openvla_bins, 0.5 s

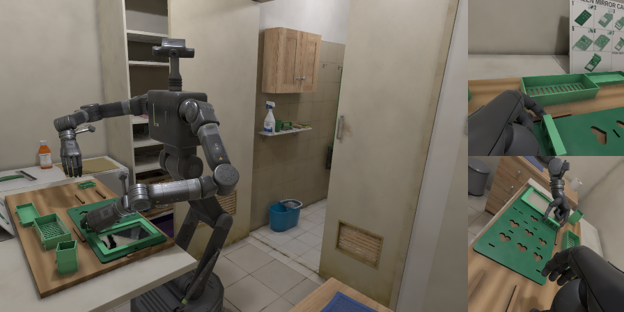R -679 69 1284, -3 97 26, 56 23 -80, 49, tips 15 15 125, 21 79 126, 4 79 125, -12 79 122, -28 82 109. L -494 242 1055, -49 53 69, 75 -13 64, 39, tips 18 -10 124, 16 -82 125, 6 -46 62, -10 -43 56, -22 -42 51. Base. Camera 1426, 3 -97 -26

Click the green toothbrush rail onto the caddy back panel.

128 128 128 128 128 128 130 128 128 128 128 128 128 128 128 128 128 128 128 128 128 128 128 129 127 127 128 130 63 129 128 128 128 128 128 128 128 128 128 128 128 128 128 128 128 128 128
